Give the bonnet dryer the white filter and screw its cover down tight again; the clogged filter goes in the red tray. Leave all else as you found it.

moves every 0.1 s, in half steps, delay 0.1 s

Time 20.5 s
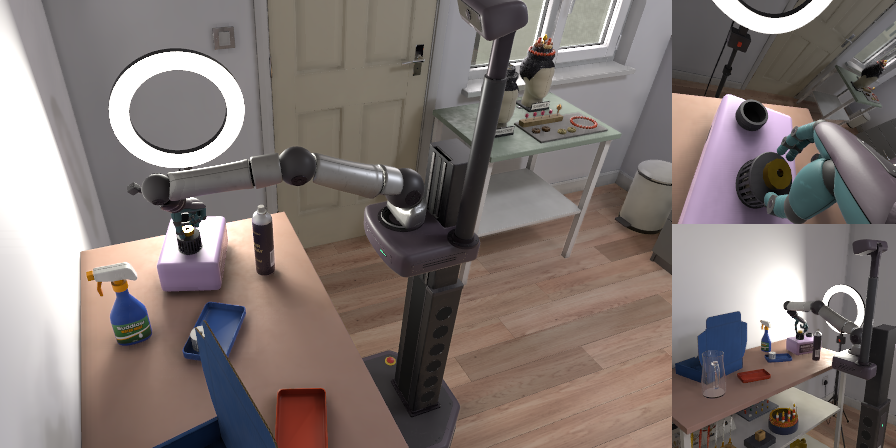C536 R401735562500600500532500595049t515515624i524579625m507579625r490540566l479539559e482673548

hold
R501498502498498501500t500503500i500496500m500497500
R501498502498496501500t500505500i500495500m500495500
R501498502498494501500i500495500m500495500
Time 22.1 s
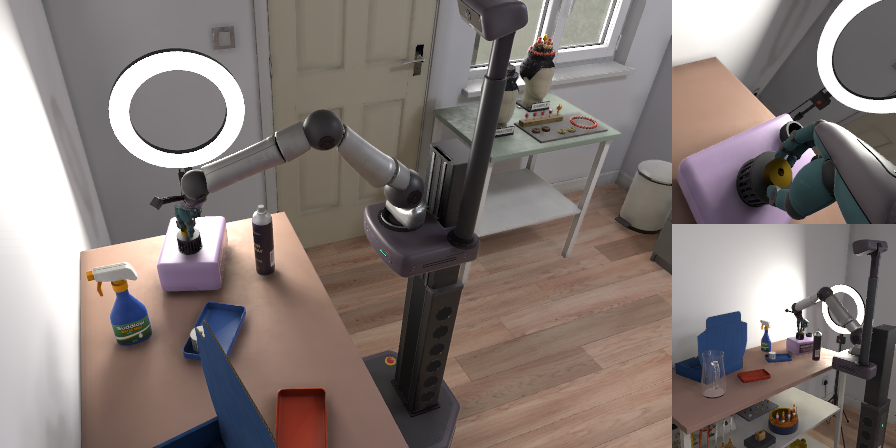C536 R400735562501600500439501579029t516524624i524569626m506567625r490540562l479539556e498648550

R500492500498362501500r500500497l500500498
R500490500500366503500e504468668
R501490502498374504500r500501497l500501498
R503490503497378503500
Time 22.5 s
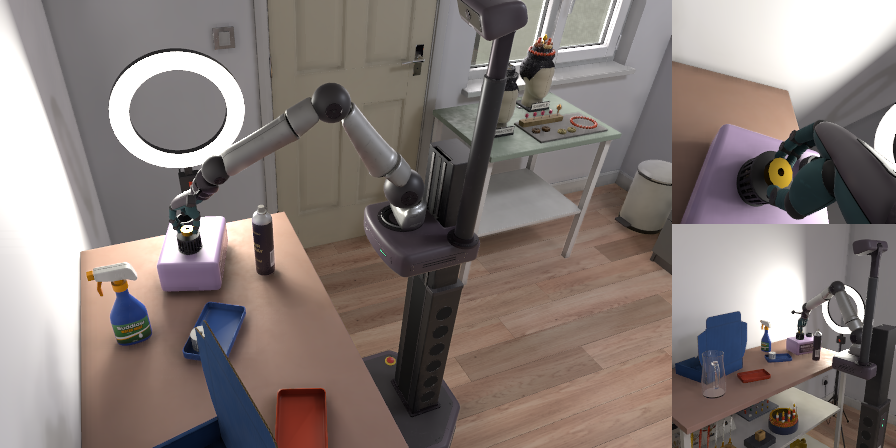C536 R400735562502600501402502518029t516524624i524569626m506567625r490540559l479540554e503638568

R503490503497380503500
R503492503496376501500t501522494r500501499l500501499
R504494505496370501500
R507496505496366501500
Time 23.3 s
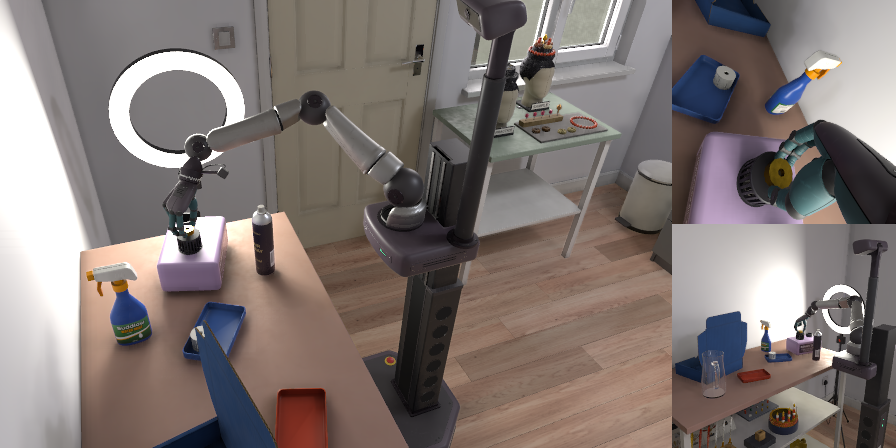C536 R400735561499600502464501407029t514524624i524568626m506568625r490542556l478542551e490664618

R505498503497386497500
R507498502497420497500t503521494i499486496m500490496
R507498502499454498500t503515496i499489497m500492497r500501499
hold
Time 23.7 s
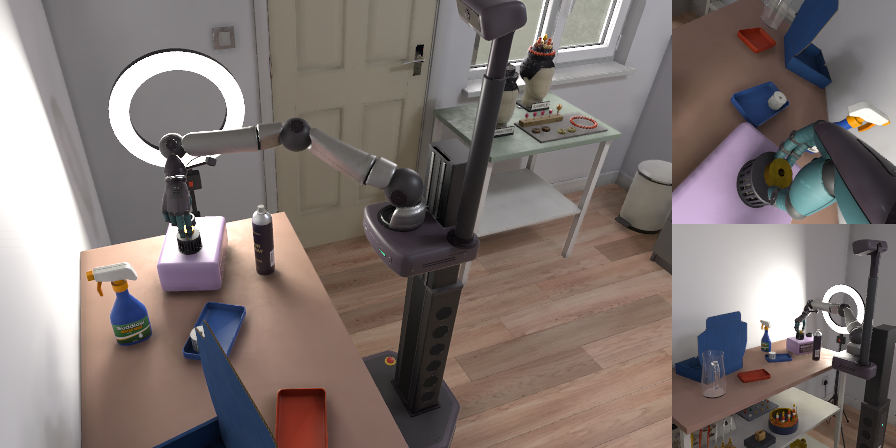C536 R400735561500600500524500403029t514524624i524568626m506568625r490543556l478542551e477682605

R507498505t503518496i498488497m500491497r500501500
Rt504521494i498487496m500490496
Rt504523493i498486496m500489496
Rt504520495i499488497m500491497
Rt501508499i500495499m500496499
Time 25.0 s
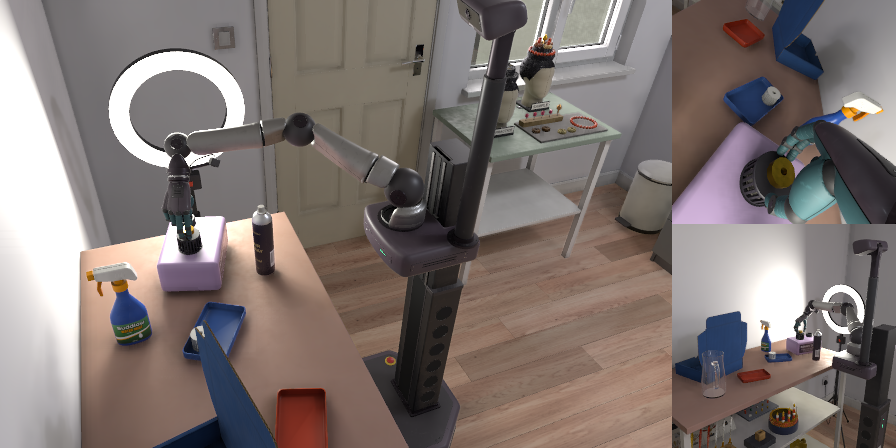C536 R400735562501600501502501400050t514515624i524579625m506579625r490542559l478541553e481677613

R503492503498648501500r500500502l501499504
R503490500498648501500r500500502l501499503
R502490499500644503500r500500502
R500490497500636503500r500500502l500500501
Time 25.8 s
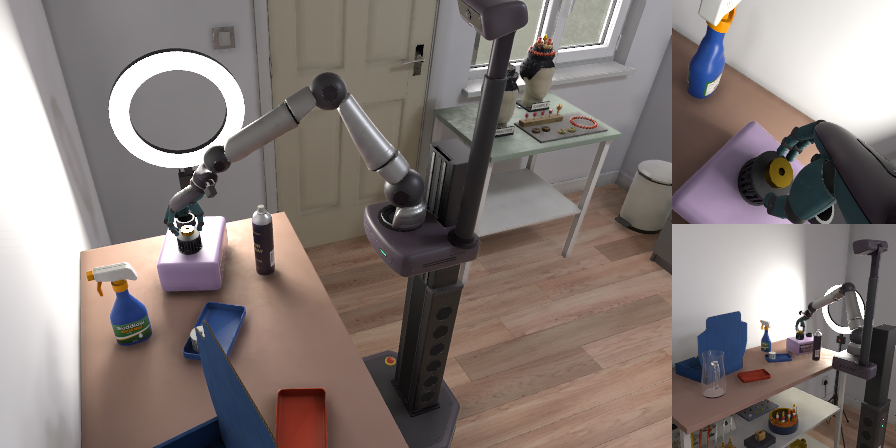C536 R400735562503600500401503485049t515515624i524579626m506579625r490541565l478539559e501639588

R503494500503628503500
R503496497503638503500
R503498497504648505500
R505498496505652503500
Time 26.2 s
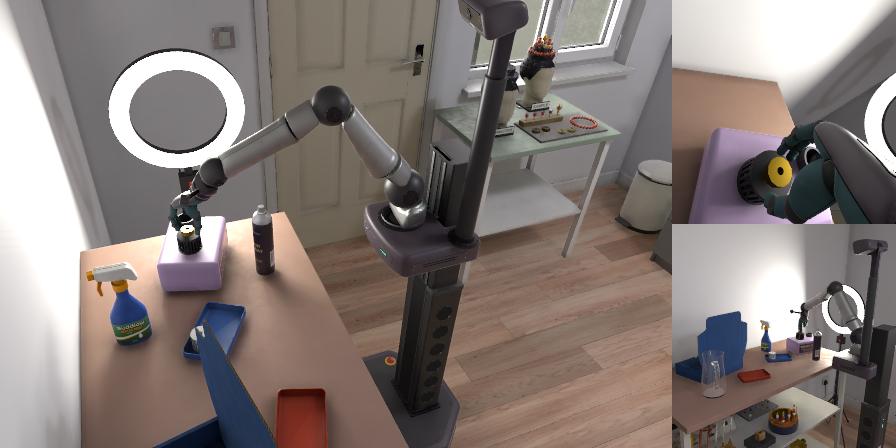C536 R401735562502600498413503549049t515515624i524579626m506579625r490540566l479539560e502640562

R504500499504654502500
R504500499503654500500
R503500500503640500500
R502500499502620499500
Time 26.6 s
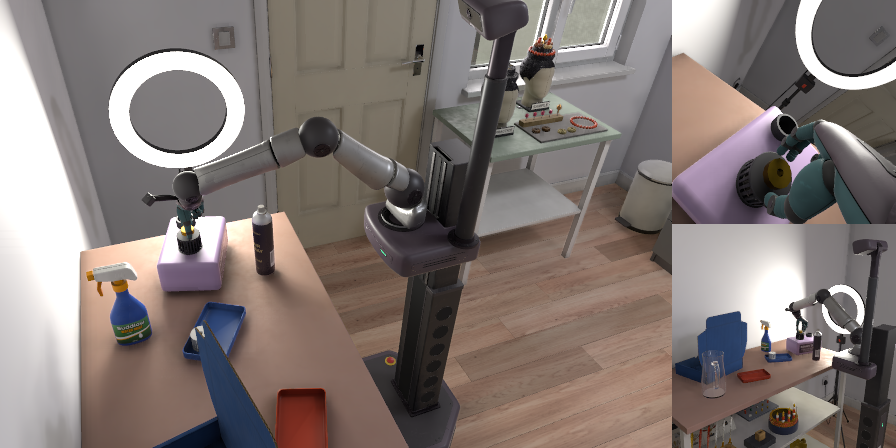C536 R400735562499600499476501597049t515515624i524579626m506579625r490540566l479539560e494654547

R503500500502582499500
R506500500500548497500
hold
R506498500
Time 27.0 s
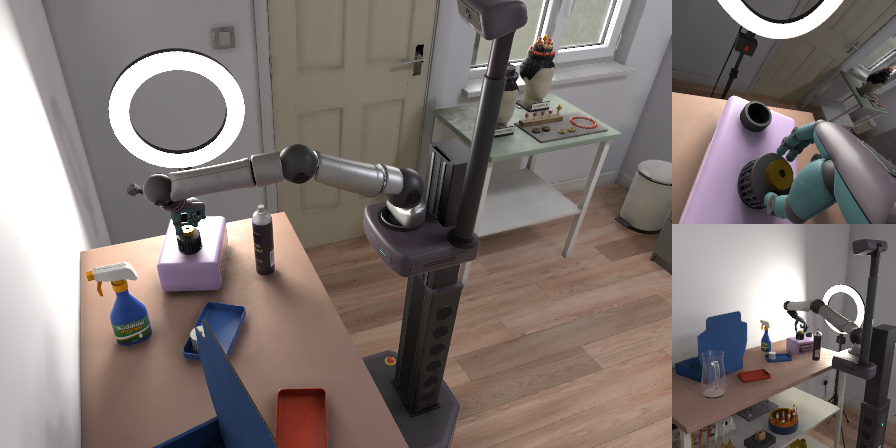C536 R400735562499600500529500596049t515515624i524579626m506579625r490540566l479539560e482671548

hold
hold
R501500502500498500500t500504500i500495500m500496500
R500500503500494500500t500505500i500494500m500495500
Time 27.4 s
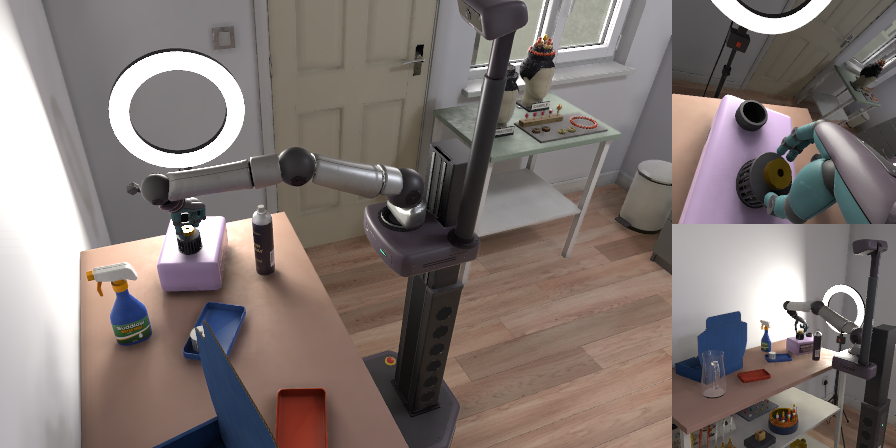C536 R400735561500600500532500595049t515515624i524579626m506579625r490540566l479539560e481673549

Ri500493499m500495500
R501498502500492500500t500504500i500493499m500495500
R503498500500492500500t500504500i500494500m500495500
R504498502498488501500t500504500m500495500
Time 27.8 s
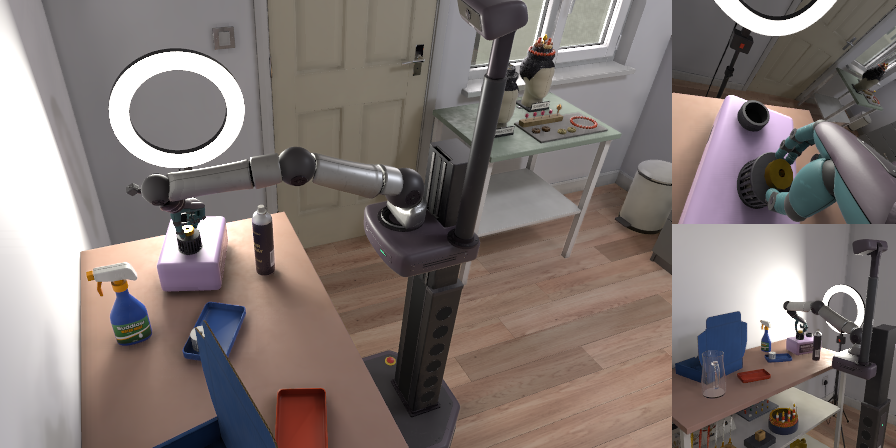C536 R400735561500600500530500595037t515520624i524571625m506573625r490540566l479539560e481673548

R504498502498478501500t500499500i500501500m500495500
R506498500498462501500m500495500
R504498499500430500500t500506499i499496499m500499499e553422491
R504498499500400500500t501515497i499491498m500495497r500501498l500501498
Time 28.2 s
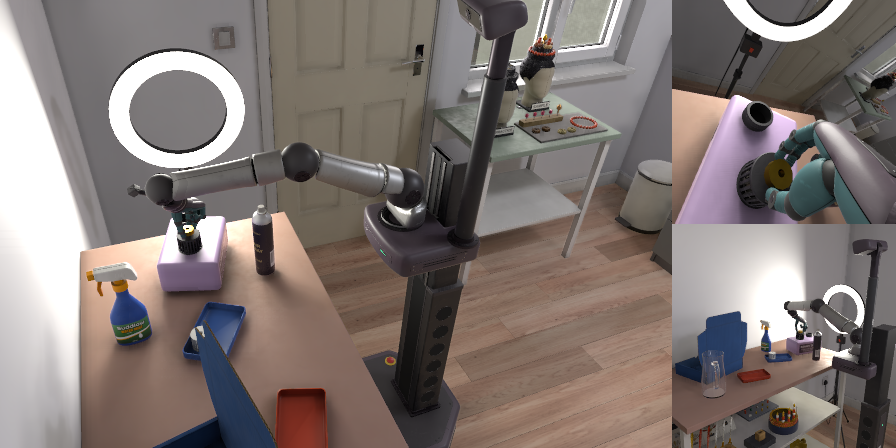C536 R400735562500600500520500598034t515520625i524570625m506568626r490540566l479539560e484668547

R502498499501376502500t501522494i499487497m500492496r500500497l501500497
R502496499501366502500t501520495m500491497r500500497l501501497
R502494499500360500500t501521494i498487497m500491497r500500497l501501497
R500492500500360500500t502522494i498486497m500490497r500500497
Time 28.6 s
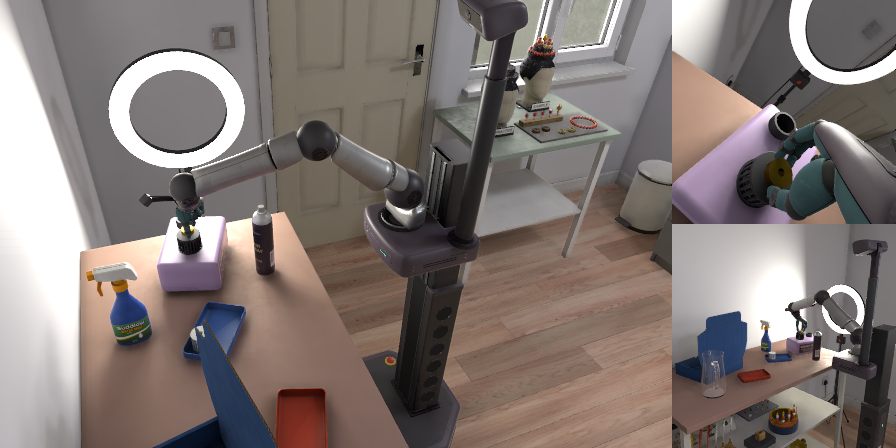C536 R400735562500600500463500593029t515524624i525569625m506567624r490540563l479539557e496652548

R500492500498360501500i498486496r500500497l500500498
R500490500498362501500r500501497l500500498e520444643
R500490500497368503500
R500490503497374503500r500501497l500501498
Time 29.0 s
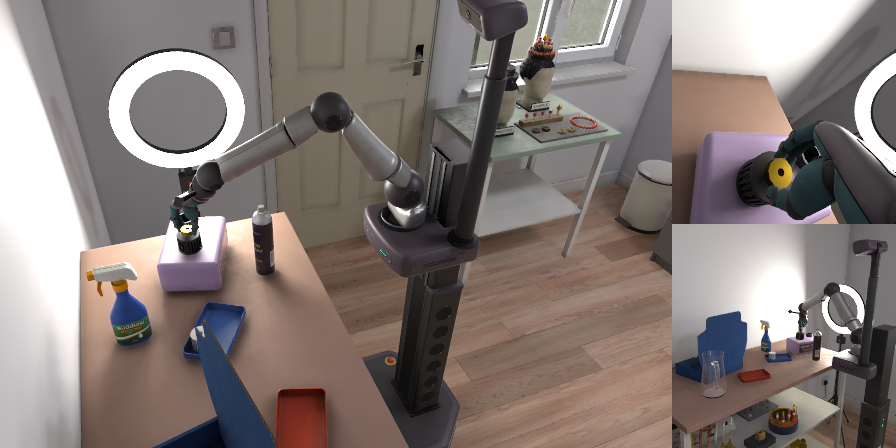C536 R400735562502600500410502543029t515524624i525569626m506567625r490540560l479540554e503640562

R500490503497378503500
R501490504497380503500
R503492503497376503500r500501499l500501499
R504494505496372501500
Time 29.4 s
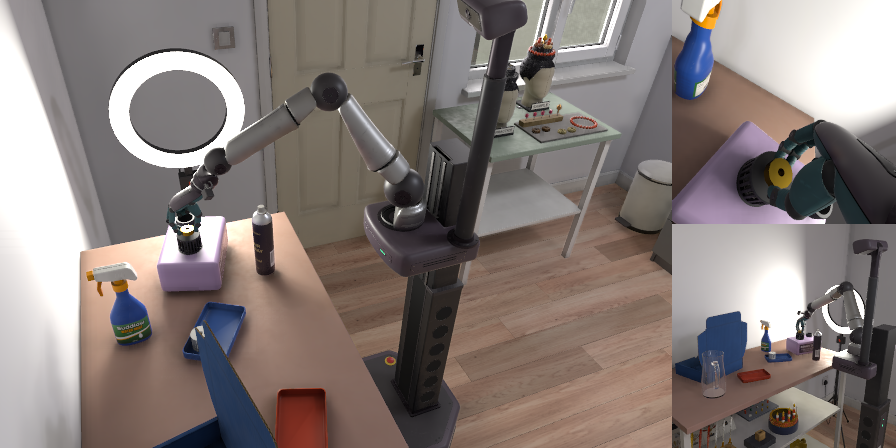C536 R400735562502600501403502478029t515524624i525569625m506567625r490541557l478541552e501640591

R505496503496366501500
R507498505494362500500
R507498505494360500500
R508498503496360498500
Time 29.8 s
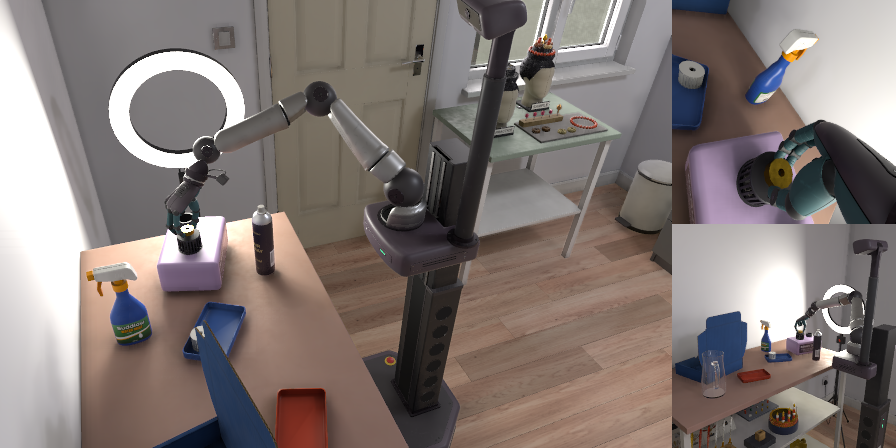C536 R400735561500600502440502420029t514524624i525568625m506567625r490542556l478542551e493659616

R507498502496370498500t504522494r499501499
R505498503497386497500
R505498503499420498500
R507498502499454498500
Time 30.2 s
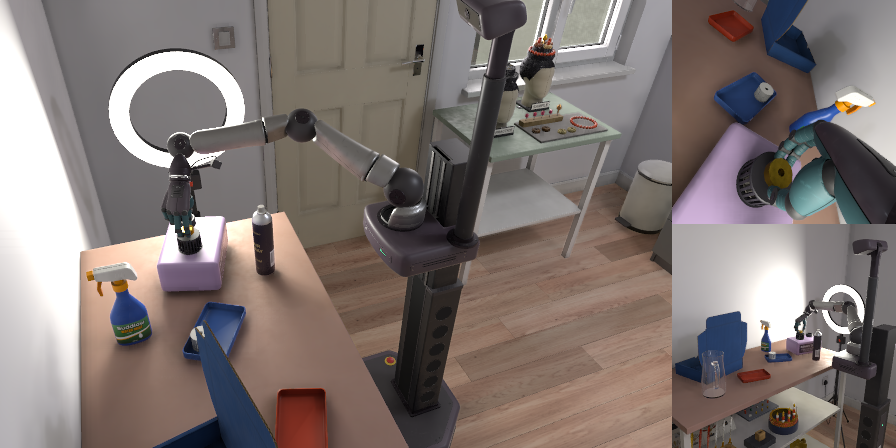C536 R400735561499600500507500400029t515524624i525568625m506567625r490543556l478542551e480678611

R508498503
hold
hold
R505498503
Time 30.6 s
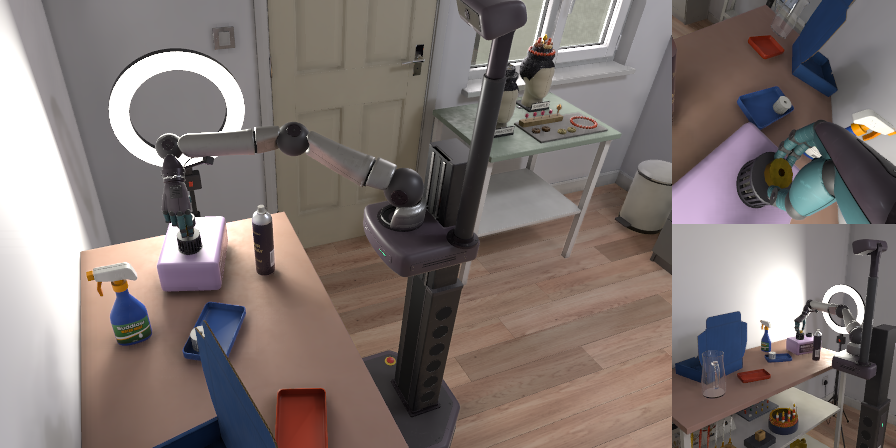C536 R400735561500600499527499404029t515524624i525568625m506567625r489543556l478542551e476683604

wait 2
R505498503502504499500t504519495i498487497m500491497
R505498503502506499500t502508499i499495499m500496499
R505498503502512499500t500499500i500501500m500501500
R507500505500520500500t500497500i500503500m500503500
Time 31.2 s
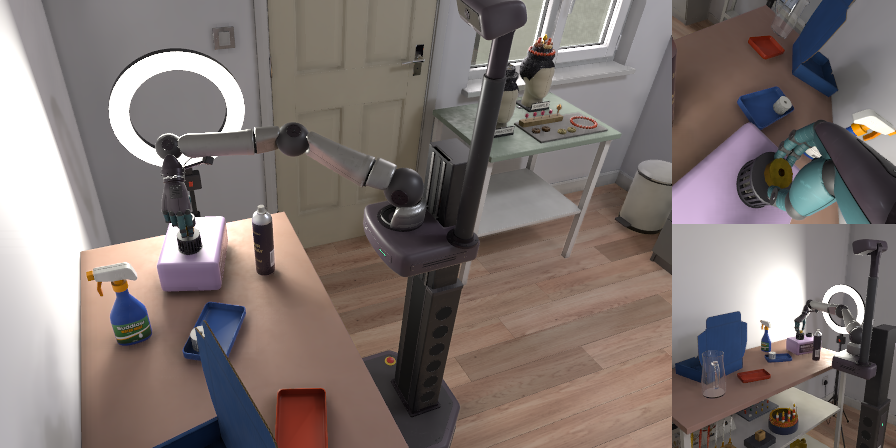C536 R400735561500600500526500403030t515524624i524569626m506568625r489543556l478542551e476683604

R507500505500536500500t500496500i500505500m500504500e526478549
R505500503500558500500t501491500i500509500m500510500r500499504l501498502e540462566
R503498503500590500500t501494500i500507500m500510499l500499503
R501496502500620500500i499504500r501497504l501498505
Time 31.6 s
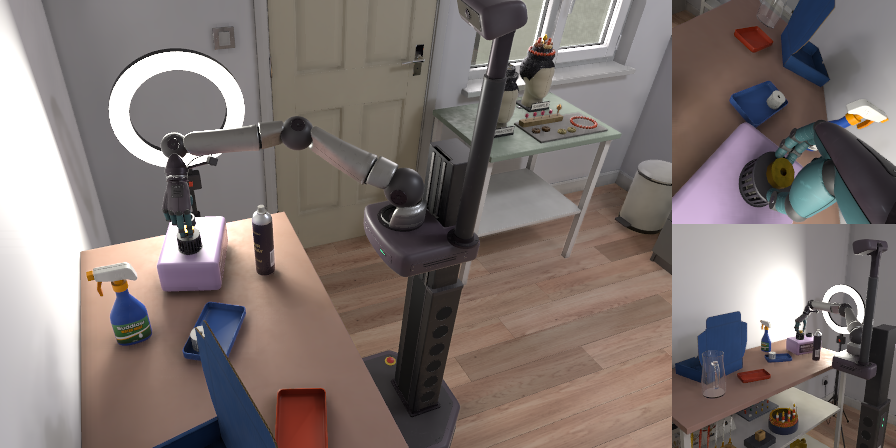C536 R400735562500600500511500401041t514519624i525575626m506574626r489542557l478542552e479680610

R503492503500640500500m500501500r500499505l500499503
R503492503500650500500r500499505
R503490500500648503500r500500504l500500502
R502490499500644503500
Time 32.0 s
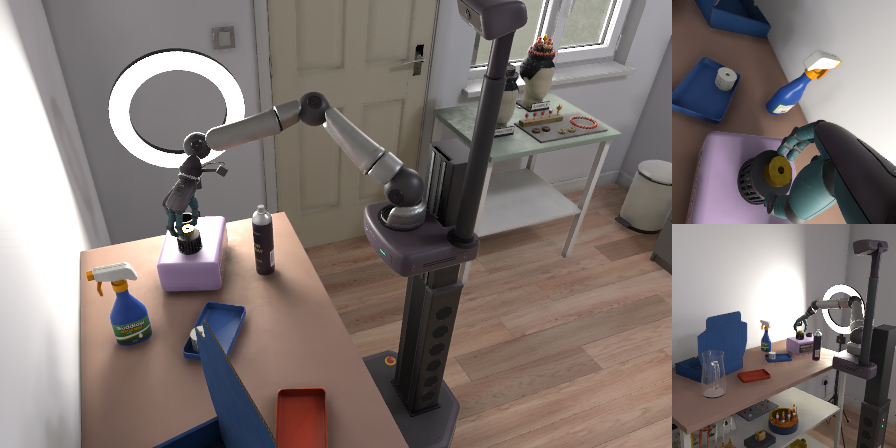C536 R400734562502600501447502415049t515515624i524579626m506580625r490540563l478540556e492662617

R502490499498636504500r500500502
R500490500498628504500l501500502
R501490502500624506500e534436300
R501492502501622504500e524468303
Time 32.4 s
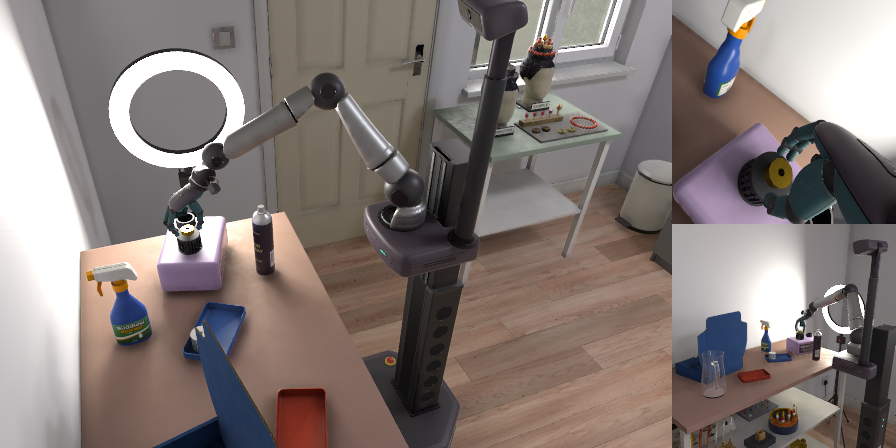C536 R400734561503600500404503472049t515515624i524579626m506579625r490540566l478540558e500642595

R503494500501624504500l500499501e514496314
R503496500501634504500
R504496499504644505500
R504498499504652505500
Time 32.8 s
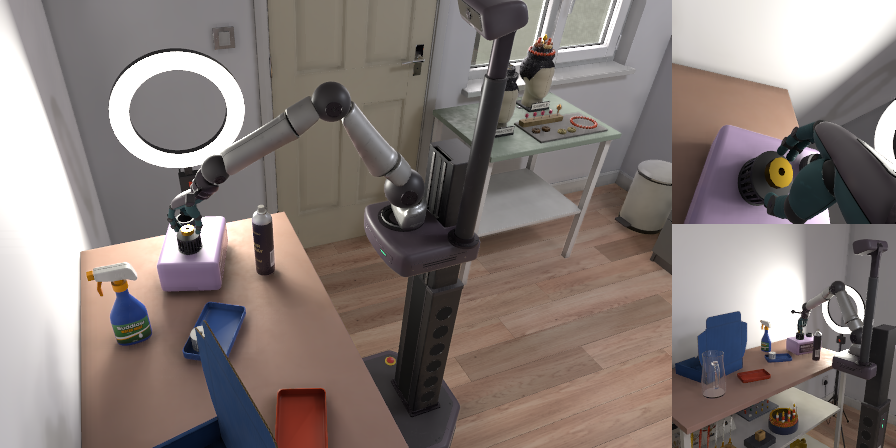C536 R400734561502600499407503537049t515515624i524579626m506579625r490540566l478539560e503639566

R504498499505654503500e441596400
R503500500504654502500
R504500502503650500500
R503502503503636500500
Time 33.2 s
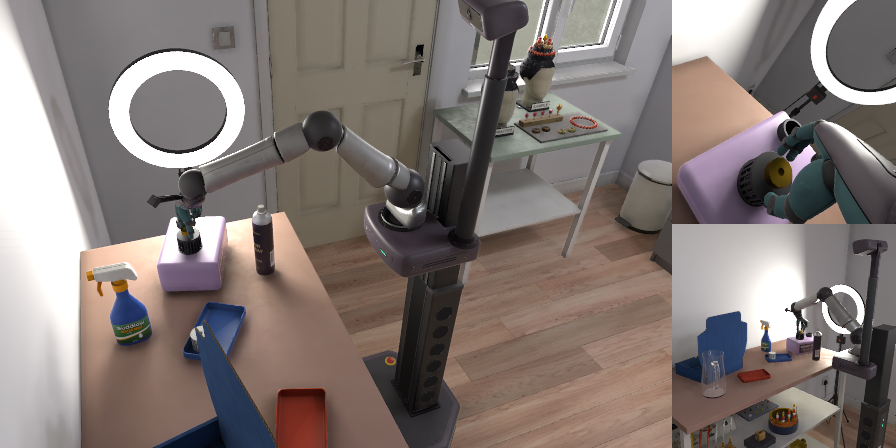C536 R400734561500600499472501596049t515515624i524579626m506579625r490540566l478539560e492656548

R503502503502612499500
R504502502502574499500
R505500503
hold
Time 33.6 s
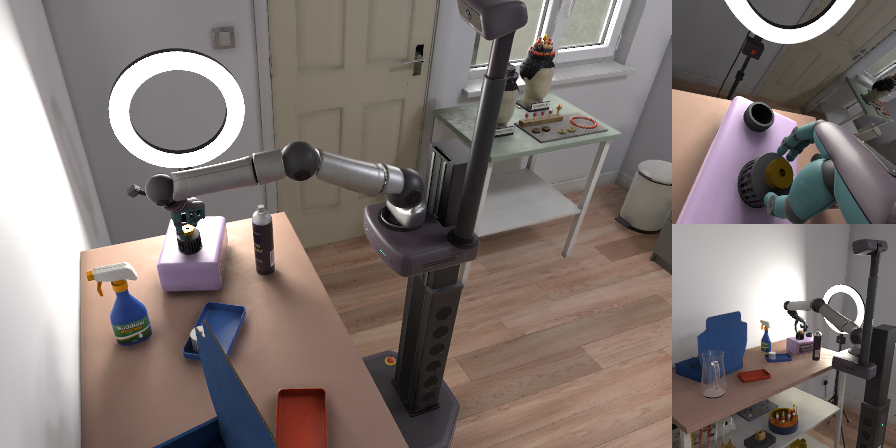C536 R400735561500600500525500597049t515515624i524579626m506579625r490540566l478539560e483670548

hold
hold
hold
hold
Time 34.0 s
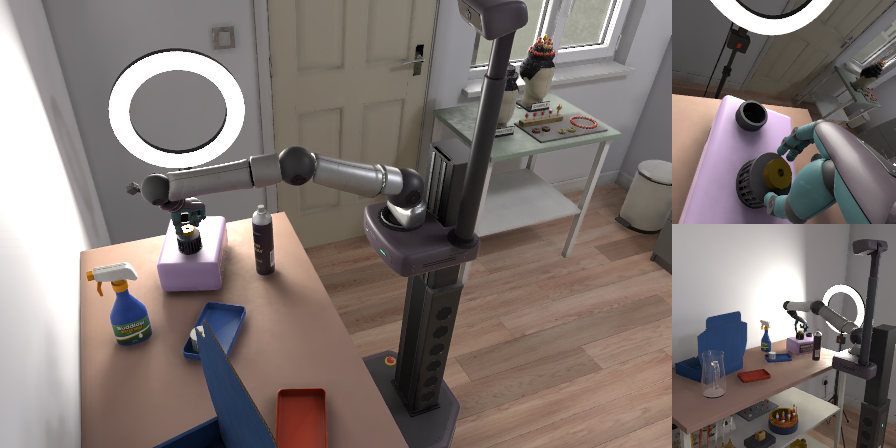C536 R400734561500600501532500595049t515515624i524579626m506579625r490540566l478539560e481673549

Rt500501500i500498500m500499500
R501498502498498501500t500505500i500494500m500495500
R501498502498496501500
R501498502498494501500t500504500i500494500m500495500
R503498503500492500500t500504500i500494500m500495500
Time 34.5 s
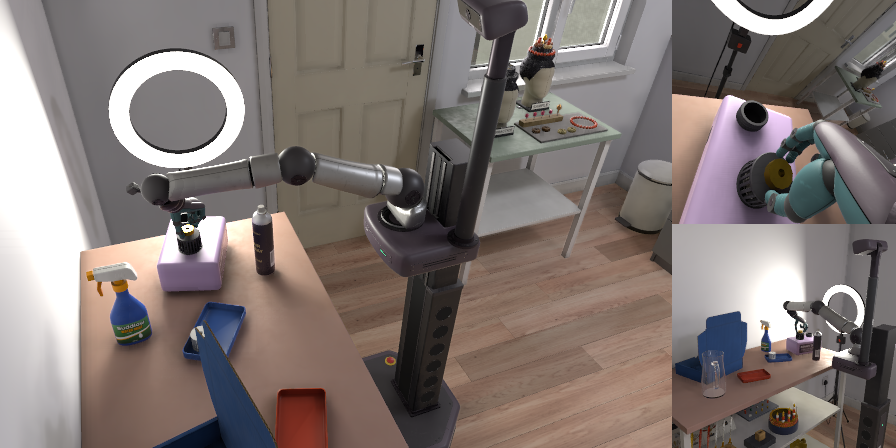C536 R400735561500600500531500595041t515518624i524574626m506575625r490540566l478539560e481672549

R503498503500492500500i500494500m500495500
R503500503500488500500t500504500i500494500m500495500
R504500502500478500500t500499500i500499499m500495500
R504500499500462500500m501495500
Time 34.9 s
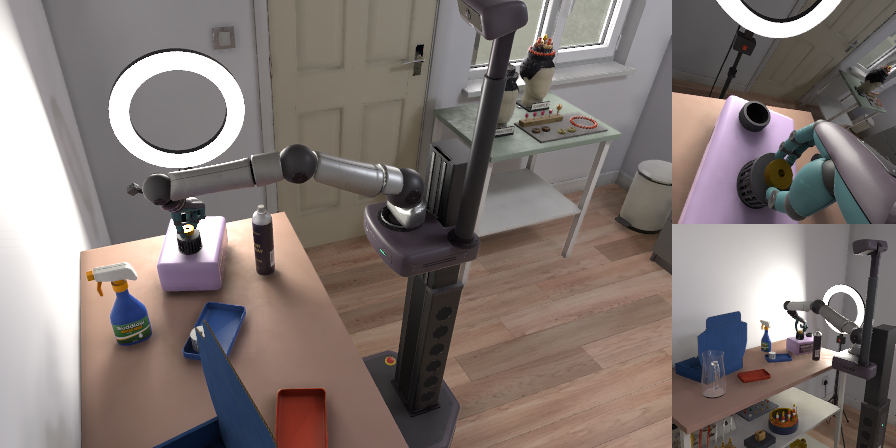C536 R400734562500600500527500596033t515521624i524569626m506569625r490540566l478539560e482671549

R504498499500432500500t500502500i500496499m501500500
R503498497500400500500t500511498i499492499m500496498r500500498l501501499
R503496497500376500500t501520495i499487497m500492496r500500497l501500497e582384516
R503496497500364500500t502525493i498485496m499489495l501500497
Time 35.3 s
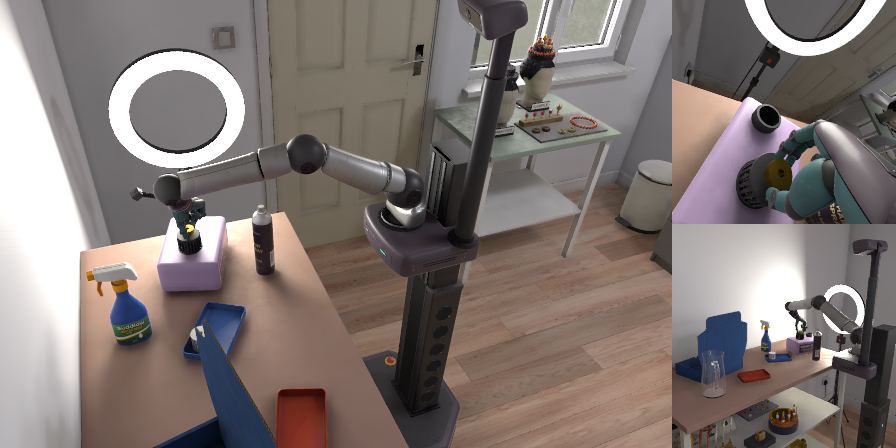C536 R400735562500600500498500600031t516522624i524568626m506567625r490540566l479539560e489661547

R502494499500360500500r500500497l501500497
R502492499498358501500i498485496r500500497l501500497
R500492500498358501500r500500497
R501490502498360501500t501523494r500500497l500500498
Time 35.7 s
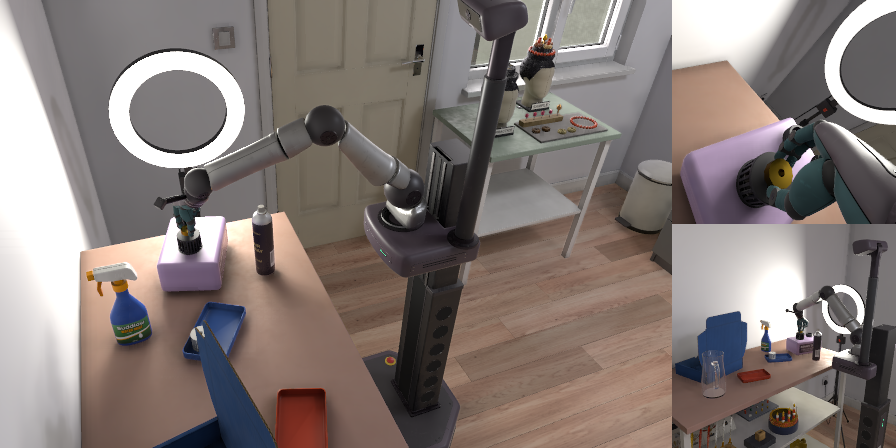C536 R400735562501600500432501574029t516523624i524568626m505567625r490540562l479539556e500644554

R501490502498366501500
R501488502500372503500r500501497l500501498
R503490503498378504500
R501490504498380504500e474554712
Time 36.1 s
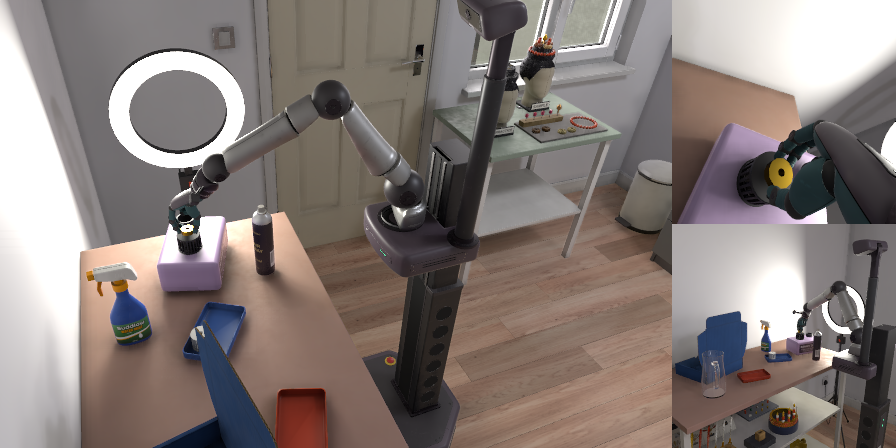C536 R400735562502600500401502510029t516524624i525568626m505567625r490540559l479539554e502638576

R504492505497376503500i497484495m500489496r500501498l500501499
R504494505496370501500
R505496506496364501500
R505496506496362501500r499502499l500501499
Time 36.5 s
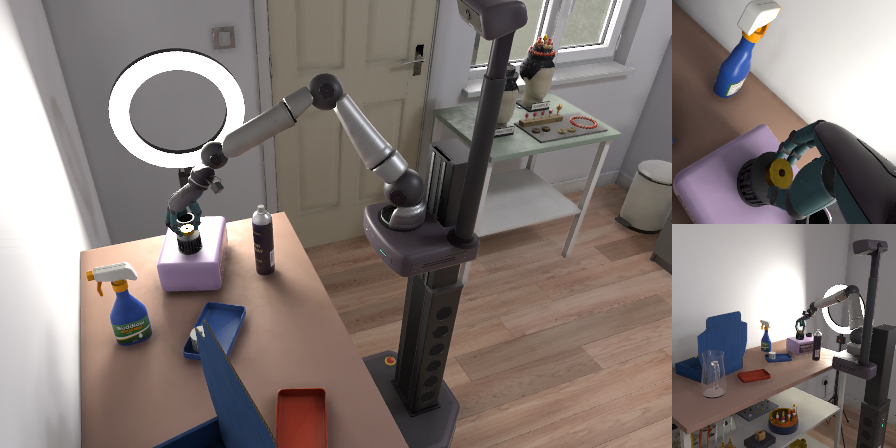C536 R400735561501600502415502447029t515524624i524568626m505567625r490541557l479541552e498648606

R507496505496360501500
R507496505497360500500
R505494503496370498500
R504494505499386498500
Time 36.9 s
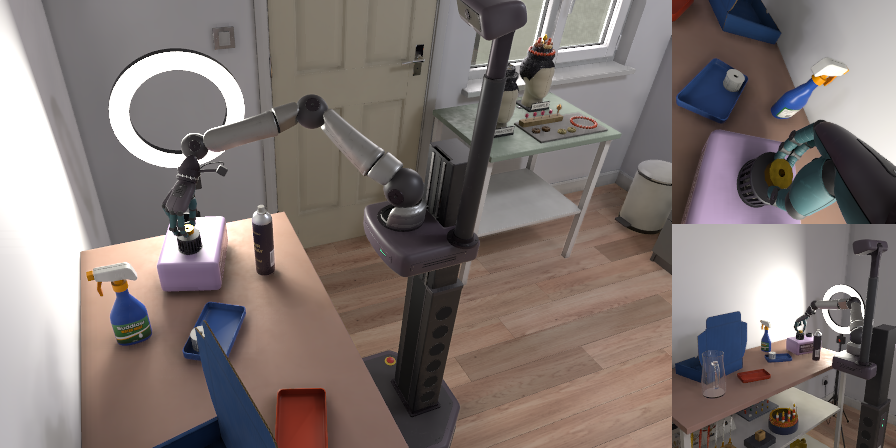C536 R400734561500600502473501404029t515524624i524568626m505567625r490543556l478542551e487670617

R504492505499420498500
R505492503499452498500
hold
hold
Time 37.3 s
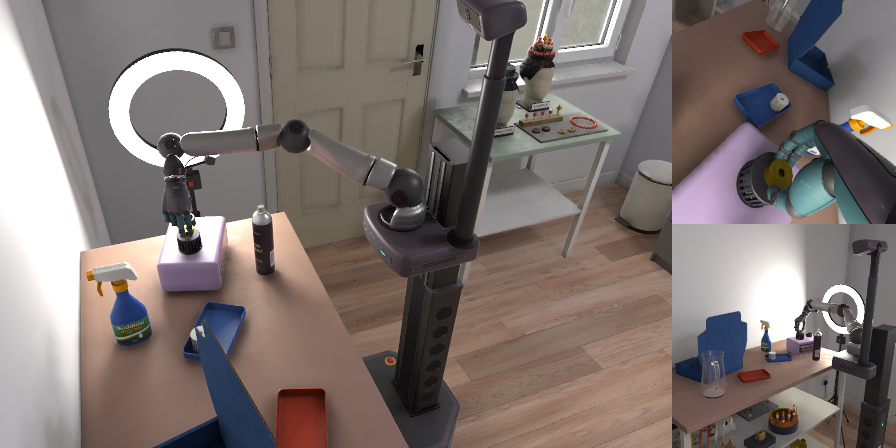C536 R400734561500600500524500403029t515524624i524568626m505567625r490543556l478542551e477682605

hold
hold
R504496505501504502500t503519495i498486496m501491497
R504498505501508502500t501508499i499494499m500496499
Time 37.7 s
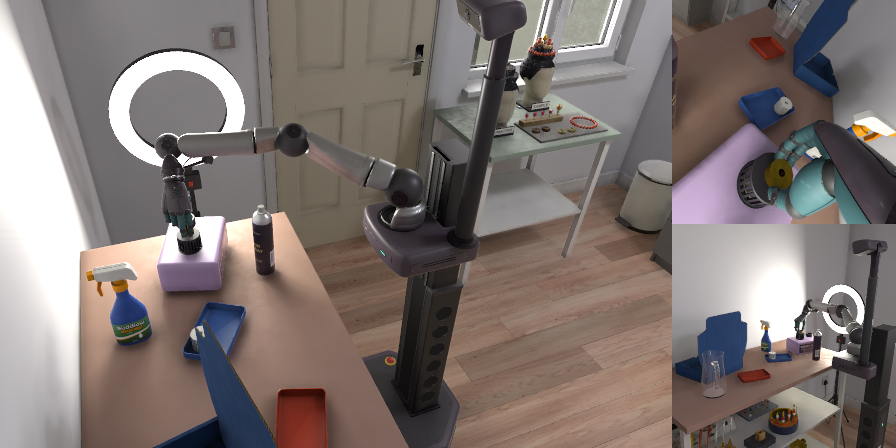C536 R400734561500600500527500404029t514524624i524568626m505567625r490543556l478542551e476683604

R504498505500512500500t500499500i500501500m500501500
R504498505500520500500t500497500i500503500m499503500
R504500505500536500500t501495500i500504500m500504500
R505500503500558500500t501491499i500510499m500509499r500499504l501498502
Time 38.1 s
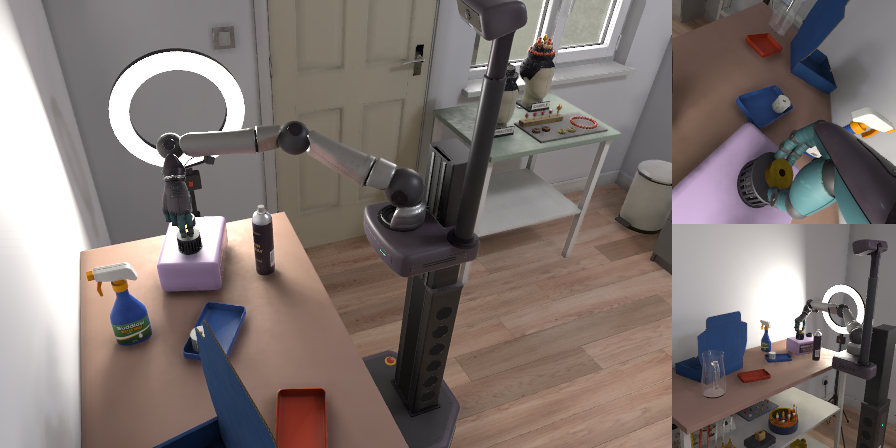C536 R400734561500600500523500403033t514522624i524570626m505570626r490543556l478542551e477682606

R503498503500586500500t501494500i499510499m501510499l501497503e559438578
R504496502500610500500i499506500m501506500r500497504l500498505
R501496502500626500500i500501500m501501500r500499505l500499504
R503494500498634501500i500498500r500499505
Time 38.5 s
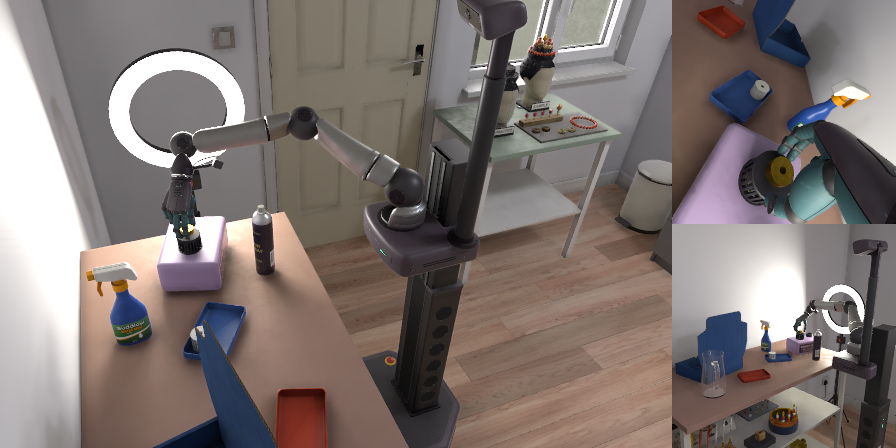C536 R400734562501600501485501401050t515515624i523580625m506580625r490541560l479539554e484673616

R503492500498636501500m500499500r500500504l501500502
R503492500500636503500l501500502
R500492500500632503500r500500502
R500492500500628503500l500500502
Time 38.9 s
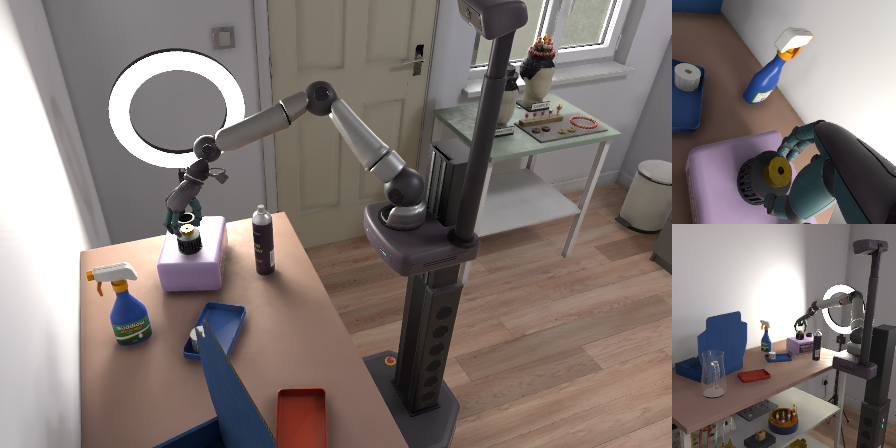C536 R400734562502600501424502435049t515515624i524579625m506579625r490540565l479539558e496653612

R500490500500622503500
R502490499501620504500
R502490499501622504500e521482306
R502492499502628506500e508510322
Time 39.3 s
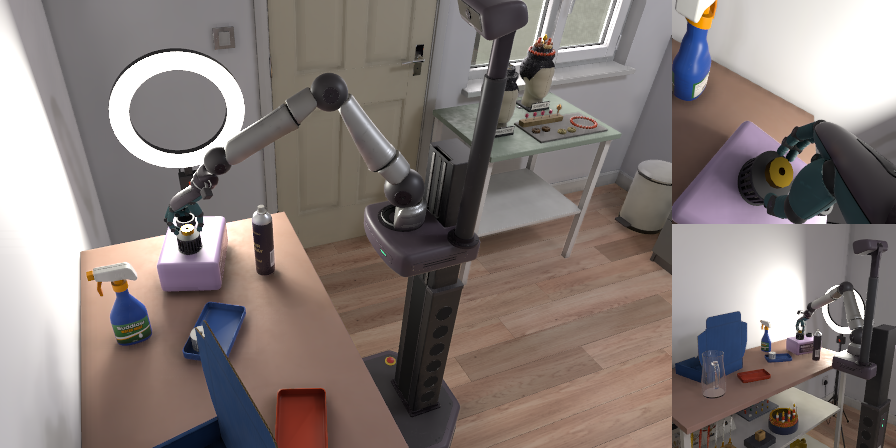C536 R400735562503600500400503496049t515515624i524579625m506579625r490540566l478539559e502638584

R502494499504634505500
R503496500504636505500
R503498497504638502500
R504498499504638502500
